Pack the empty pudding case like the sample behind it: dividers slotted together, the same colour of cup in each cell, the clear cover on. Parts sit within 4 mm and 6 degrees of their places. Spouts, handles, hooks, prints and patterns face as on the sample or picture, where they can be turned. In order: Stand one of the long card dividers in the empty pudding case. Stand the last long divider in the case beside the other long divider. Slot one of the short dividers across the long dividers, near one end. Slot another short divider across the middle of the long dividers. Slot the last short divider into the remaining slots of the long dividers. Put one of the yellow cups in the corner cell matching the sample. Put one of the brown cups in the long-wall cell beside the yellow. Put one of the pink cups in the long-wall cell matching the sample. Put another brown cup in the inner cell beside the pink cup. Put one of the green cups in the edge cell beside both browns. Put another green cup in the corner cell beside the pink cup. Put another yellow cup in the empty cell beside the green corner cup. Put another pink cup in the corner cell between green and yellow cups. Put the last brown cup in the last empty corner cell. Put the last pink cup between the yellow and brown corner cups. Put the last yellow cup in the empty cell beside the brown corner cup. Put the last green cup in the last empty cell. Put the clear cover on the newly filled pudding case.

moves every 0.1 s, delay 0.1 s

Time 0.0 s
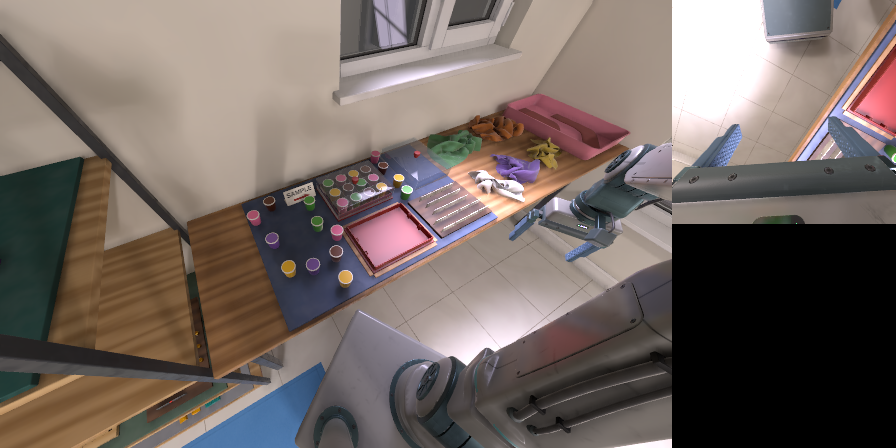C554 R621621317500600499412500547110e566524261

hold
B500500495
B500500483
B500500464
R501500499 B500500446
B500500433
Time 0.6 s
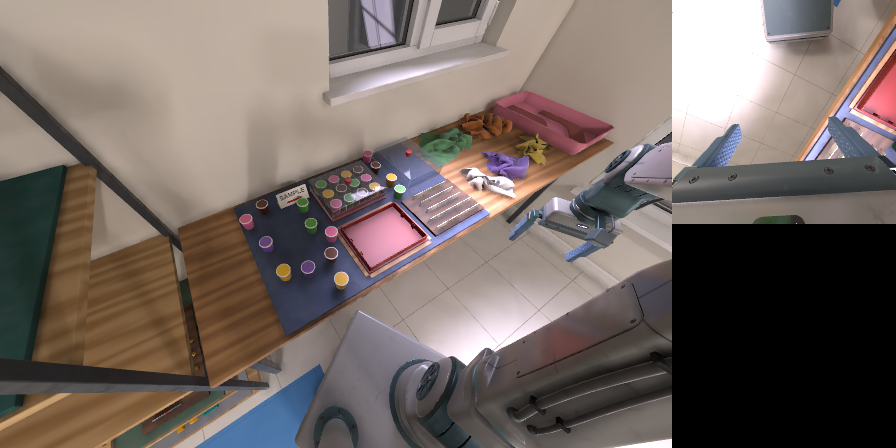C554 R621621317500600499412500547110e565524262

R501500499 B500500426
B500500424
B500500427
B500500436
B500500449
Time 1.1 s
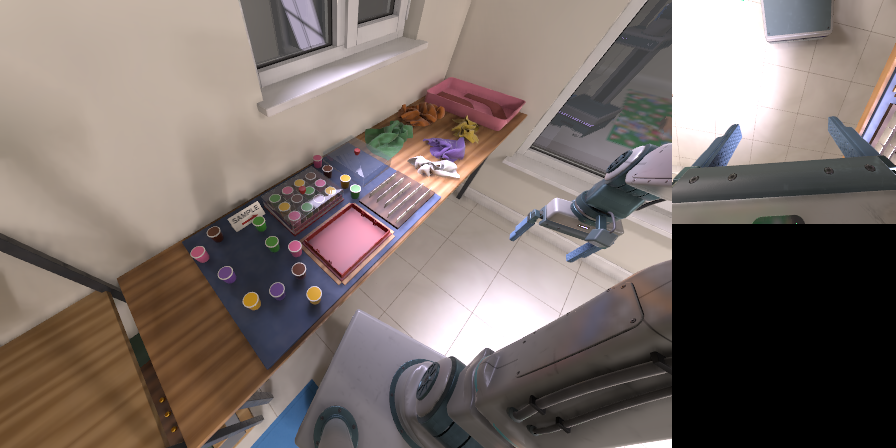C554 R622621317500600499412500547110e565524262

B500500466
B500500484
R499500501 B506500497
B517500502
B532500502
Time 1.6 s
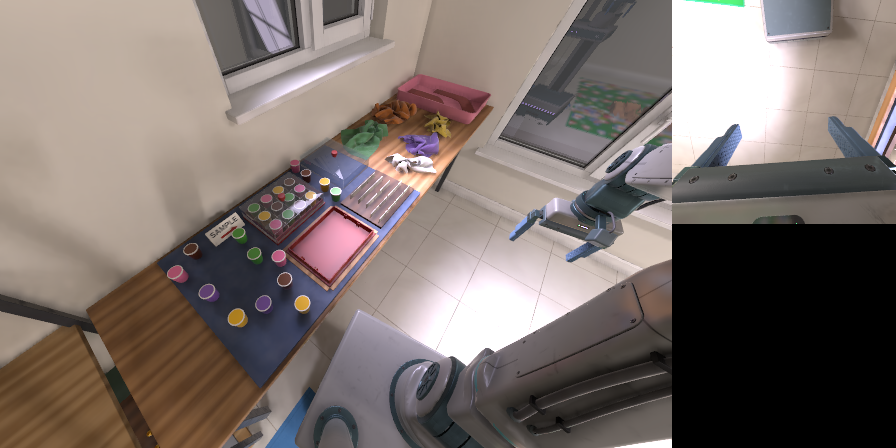C554 R622621318500600500412500548110e566524261

B545500501
B555500500
B562500500
B567500500
B569500500
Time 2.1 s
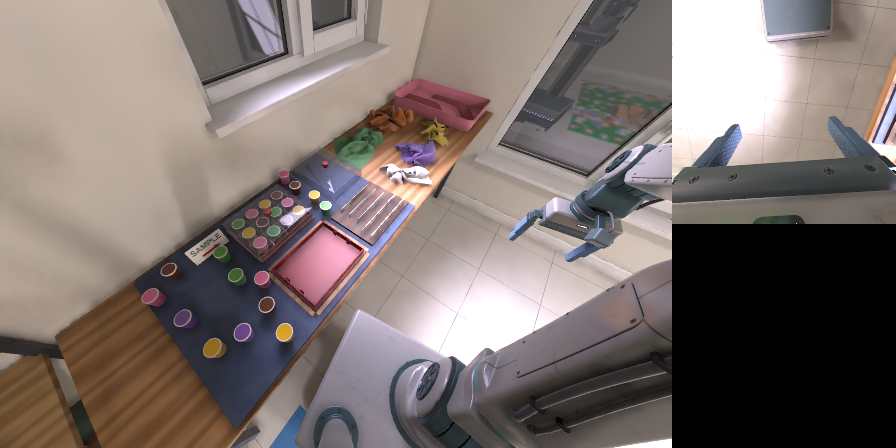C554 R622621317500600499412500547110e564524259

B568500500
B563500500
B555500500
B544500500
B531500500
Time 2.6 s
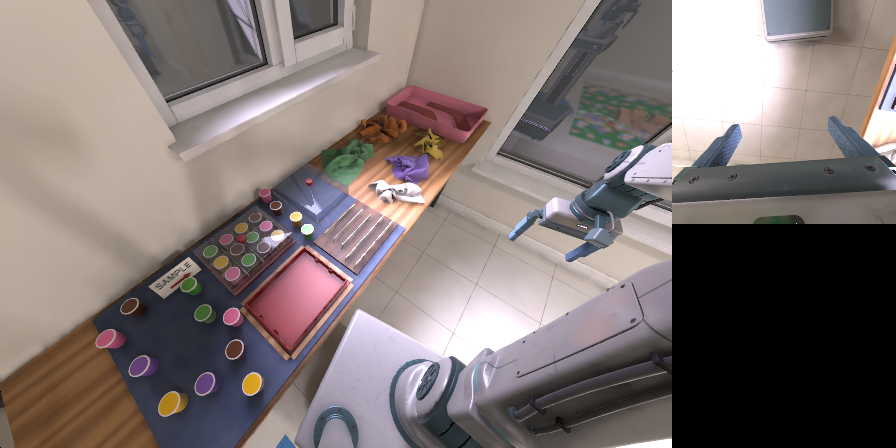C554 R621621317499600499412500547110e565524259

B517500500
B506500502
B500500508
B499500517
B499500528
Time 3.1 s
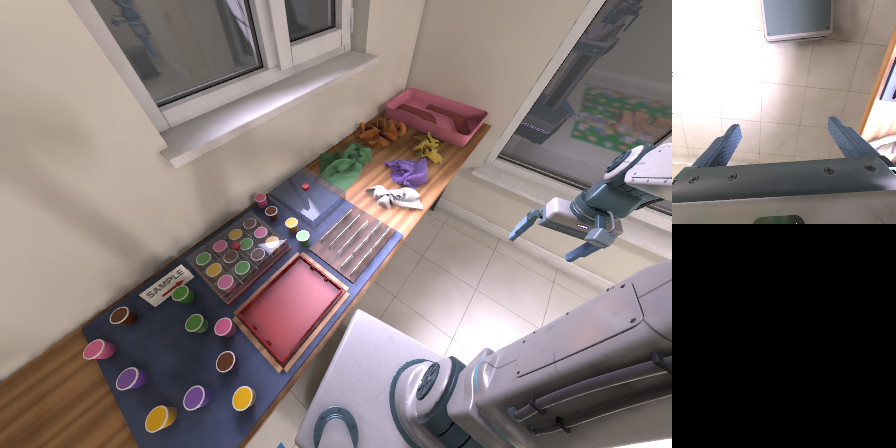C554 R622621317500600499412500547110e566524261

R499500501 B500500538
B500500546
B500500554
B500500561
B500500568
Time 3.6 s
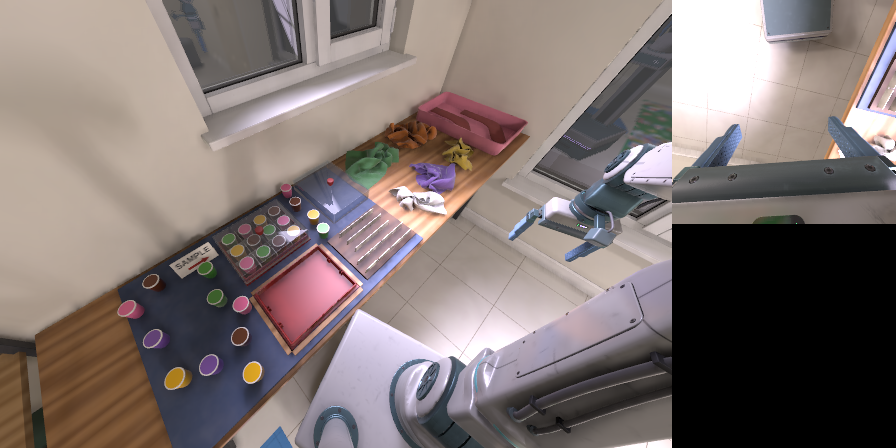C554 R621621318500600499412500547110e566524261

R499500500 B500500574
B500500580
B500500584
R500500501 B500500588
B500500590
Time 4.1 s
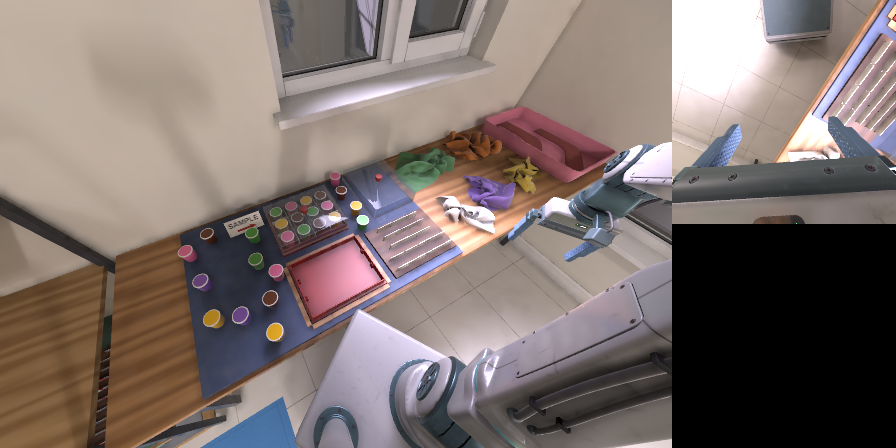C554 R621621318500600499412500547110e567524261

B500500591
B500500591
B500500590
B500500588
B500500585
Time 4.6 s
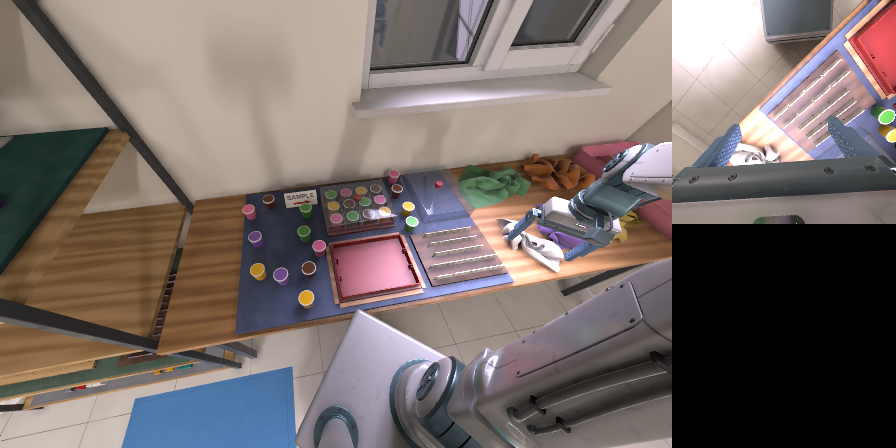C554 R621621318500600499412500547110e567524261

B500500581
B500500576
B500500569
B500500562
R501500499 B500500555
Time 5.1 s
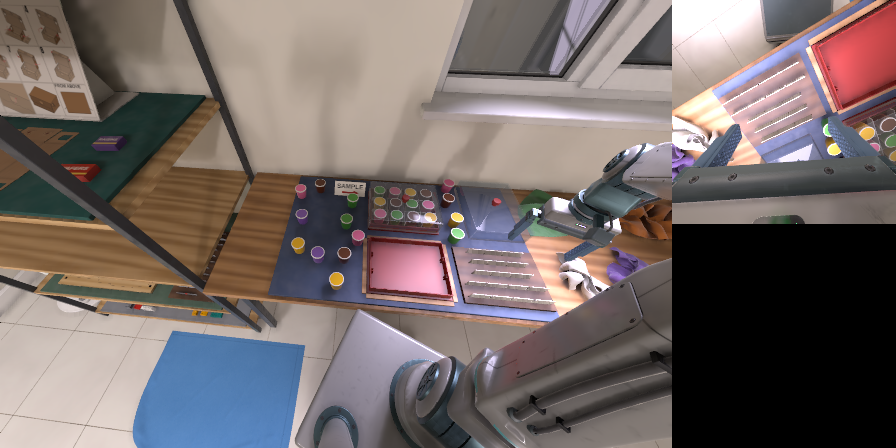C554 R621621318500600499412500547110e567524261

B500500547
B500500538
B500500528
B500500519
B500500510
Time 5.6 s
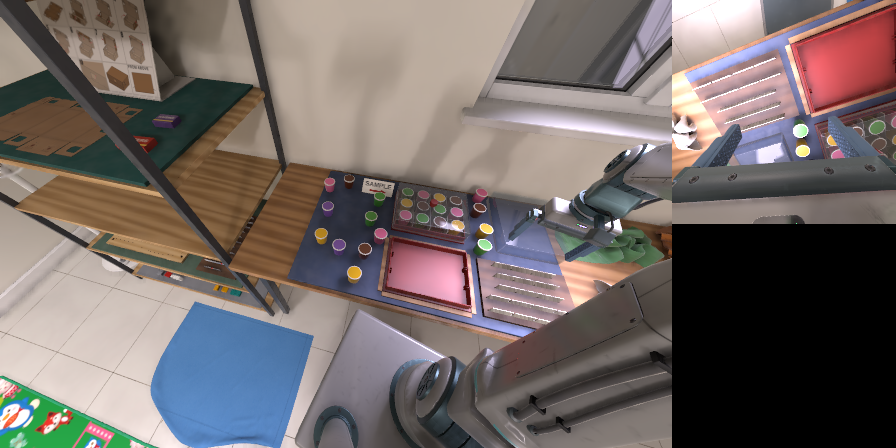C554 R621621318500600499412500547110e566524261

R501500499
hold
hold
hold
R501503499500503500460
R503506497500507500460
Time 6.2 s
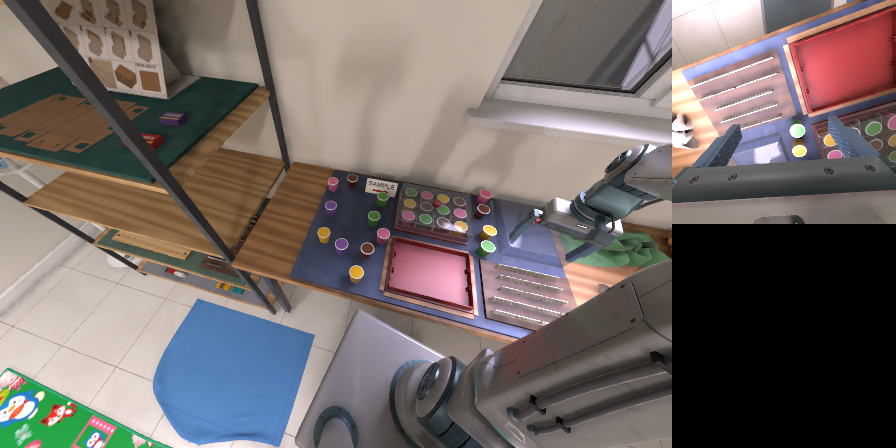C554 R622621317500600499412500547110e566524261

R505512494500512500460
R507516492500516500460
R508518490500519500460
R508519490500521500486
R508520490500521500500
